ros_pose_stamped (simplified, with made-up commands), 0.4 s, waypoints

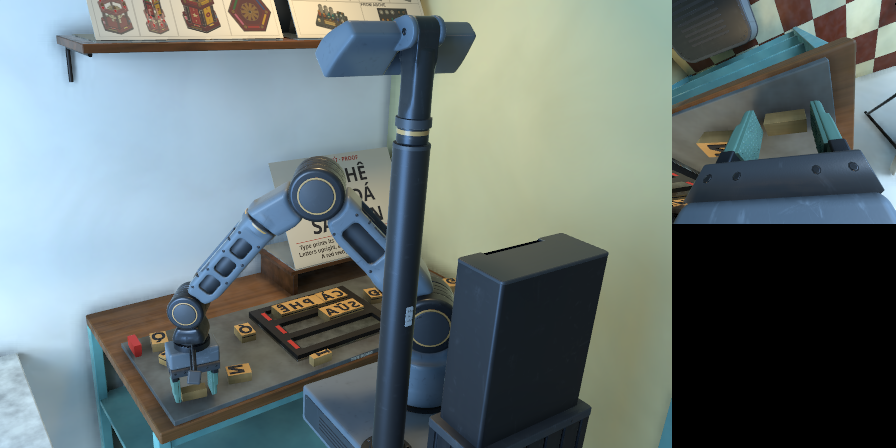R 309 370 39, 0 -1 -100, 11 99 -1, 60. Base. Camera -711 695 790, 79 -50 -35, -52 -85 4
pose: {position: {x: 0.3090, y: 0.3704, z: 0.0387}, orientation: {x: 0.057, y: 0.998, z: -0.004, w: 0.002}}
gripper: {position: 0.0600}
base: {forward: 0.0000, left: 0.0000, turn_left: 0.000}

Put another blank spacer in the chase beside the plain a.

pose: {position: {x: 0.3092, y: 0.3707, z: 0.0385}, orientation: {x: 0.057, y: 0.998, z: -0.003, w: 0.003}}
gripper: {position: 0.0400}
